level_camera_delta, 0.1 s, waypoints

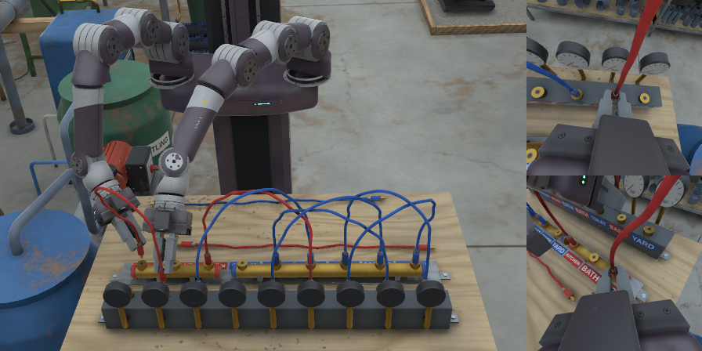R -345 991 1185, 50 62 -60, -75 -3 -66, 13. L -264 958 1060, -12 71 -70, -99 -1 16, 13. Base. Camera 1084, -3 57 82, 100 5 0

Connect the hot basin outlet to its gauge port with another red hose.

R498503492498499497487 L500507493500500500488 B500500500
